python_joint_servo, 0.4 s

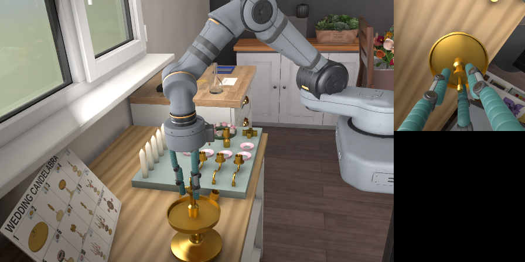R joints 19 -55 39 96 -13 54 -142, 524 181 196, -2 0 -100, -30 -95 1, 34. Torso joints 795. Camera 263 933 746, 27 -86 -43, -96 -27 -7
arm.servo_j([0.339, -0.965, 0.686, 1.672, -0.225, 0.935, -2.474])
arm.gripper.move(0.034)
torso.move(0.795)

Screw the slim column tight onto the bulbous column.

arm.servo_j([0.326, -0.951, 0.682, 1.681, -0.227, 0.930, -2.203])
arm.gripper.move(0.014)
